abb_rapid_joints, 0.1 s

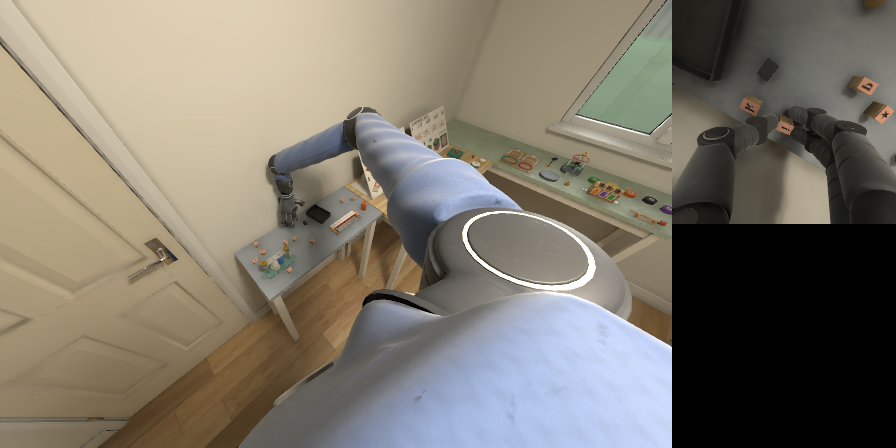R joints 79 38 -116 64 -56 7 -2, 864 -436 29, -1 3 -100, -53 85 3, 14, tips 0 -19 176, 15 16 177, -15 19 178. Torso joints 923. Base. Head -43 49. Camera 116 -62 935, 48 -45 -76, -68 -73 0
MoveAbsJ [78.9,38.3,-116.0,64.2,-56.2,7.1,-2.4], vmax, fine, tool0;
g_MoveTo 13.7;
Set_thumb [0.0,-18.8,175.9];
Set_index [15.2,15.6,177.2];
Set_middle [-15.2,19.1,177.8];
Set_torso [922.6];
Set_base [0.0,0.0,0.0];
Set_head [-43.2,48.8];

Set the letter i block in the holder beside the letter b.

g_MoveTo 0.0;
Set_thumb [0.0,-14.6,175.2];
Set_index [15.2,14.5,177.2];
Set_middle [-15.2,14.1,177.1];
Set_head [-43.1,48.8];
